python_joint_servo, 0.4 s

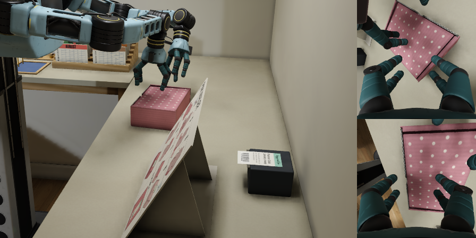R joints 81 2 -90 77 -93 88 -98, 431 69 116, -10 1 -99, 98 -14 -10, 74, tips 19 -45 131, 19 45 131, -19 46 131, -19 -45 131. L joints 52 44 -52 86 96 -83 -34, 506 152 125, -8 -58 -81, -44 75 -49, 56, tips 19 36 131, 19 -35 131, -19 -36 131, -19 36 131. Torso joints 706. Base. Camera 658 -1531 655, -7 92 -39, 100 9 3
right.servo_j([1.420, 0.043, -1.572, 1.336, -1.614, 1.544, -1.710])
right.gripper.move(0.074)
right.move_thumb(0.019, -0.045, 0.131)
right.move_index(0.019, 0.045, 0.131)
right.move_middle(-0.019, 0.046, 0.131)
right.move_ring(-0.019, -0.045, 0.131)
left.servo_j([0.914, 0.772, -0.899, 1.496, 1.677, -1.446, -0.601])
left.gripper.move(0.056)
left.move_thumb(0.019, 0.036, 0.131)
left.move_index(0.019, -0.035, 0.131)
left.move_middle(-0.019, -0.036, 0.131)
left.move_ring(-0.019, 0.036, 0.131)
torso.move(0.706)
base.move(0.000, 0.000, 0.000)

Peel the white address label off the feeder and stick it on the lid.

right.servo_j([1.418, 0.050, -1.572, 1.333, -1.613, 1.542, -1.720])
right.move_index(0.019, 0.046, 0.131)
right.move_ring(-0.019, -0.046, 0.131)
left.servo_j([0.921, 0.759, -0.904, 1.482, 1.672, -1.448, -0.599])
left.move_thumb(0.019, 0.037, 0.131)
left.move_ring(-0.019, 0.037, 0.131)
base.move(0.042, -0.043, 0.002)
